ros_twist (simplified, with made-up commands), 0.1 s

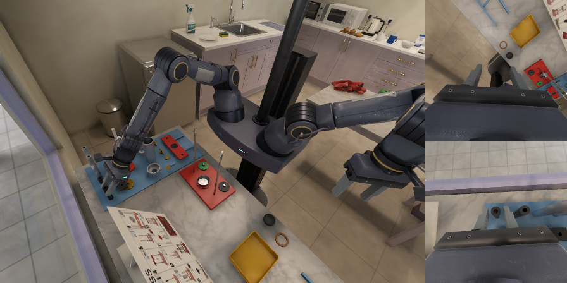R 697 -175 70, 62 0 -79, 0 -100 0, 33. L 252 442 365, 0 0 -100, 65 -76 0, 63. Base. Camera 713 362 762, -53 -48 -70, -73 67 9

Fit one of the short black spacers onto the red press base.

right_twist: {linear: {x: 0.000, y: 0.000, z: 0.000}, angular: {x: 0.00, y: 0.00, z: 0.00}}
right_gripper: {position: 0.015}
left_twist: {linear: {x: 0.000, y: 0.000, z: 0.000}, angular: {x: 0.00, y: 0.00, z: 0.00}}
left_gripper: {position: 0.063}
cmd_vel: {linear: {x: 0.000, y: 0.000}, angular: {z: 0.00}}
